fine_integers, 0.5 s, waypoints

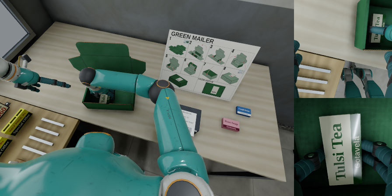R 457 101 22, 17 1 -98, 3 -100 0, 53, tips 0 -34 145, 12 34 147, -12 37 146. L 389 274 200, 28 -16 -95, 3 -98 18, 126, tips 0 75 145, 12 -74 147, -12 -74 147. Base. Camera 99 -154 706, 47 3 -88, 8 -100 1
45733,10138,2153,-31242,-405,-2723,5288,0,-3449,14510,1151,3350,14655,-1152,3747,14578,38862,27441,20009,29361,853,4129,12610,0,7548,14531,1151,-7428,14668,-1152,-7400,14685,0,0,0

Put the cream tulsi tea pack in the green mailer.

45723,10134,2071,-31163,-352,-2764,6507,0,-4137,14526,1151,4045,14667,-1152,4500,14666,38843,27436,20026,29359,852,4129,12610,0,7538,14536,1151,-7360,14694,-1151,-7390,14693,44,44,5
